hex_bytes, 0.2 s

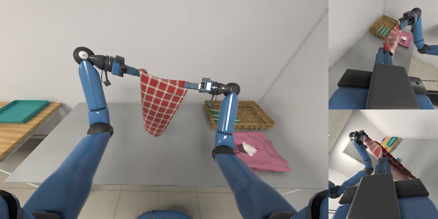R 121 302 530, -97 2 25, 21 61 76, 2. L -130 235 537, 86 43 29, 33 -1 -94, 3. Base. Head 0 42. Camera 1601, 0 67 74, 100 0 0

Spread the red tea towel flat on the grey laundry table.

87C82A7E0778786820FFF7B97A68517F77D7639FFF800800800800800
